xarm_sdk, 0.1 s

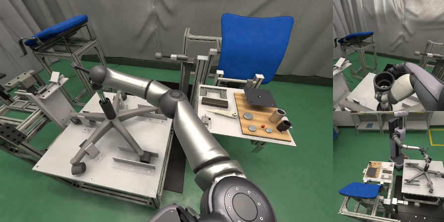R 767 -77 193, 55 48 -69, 66 -75 1, 44, tips 13 9 104, 20 66 105, 5 66 105, -8 36 47. Base. Head -35 48. Camera 116 -46 581, 55 -38 -74, -57 -82 0
arm.set_servo_cartesian([766.5, -77.4, 192.8, 179.5, -46.7, 41.6])
arm.set_gripper_position(466)
arm.move_thumb(12.5, 9.4, 104.4)
arm.move_index(19.8, 66.2, 105.3)
arm.move_middle(5.2, 66.3, 105.0)
arm.move_ring(-8.2, 35.8, 46.7)
base.move(0.0, 0.0, 0.0)
head.move(-35.1, 48.0)

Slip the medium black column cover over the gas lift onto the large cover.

arm.set_servo_cartesian([765.9, -77.0, 147.5, 179.5, -46.7, 41.6])
arm.set_gripper_position(314)
arm.move_thumb(13.7, 24.0, 102.7)
arm.move_index(19.0, 58.9, 104.5)
arm.move_middle(5.1, 57.9, 103.2)
arm.move_ring(-8.1, 35.9, 46.6)
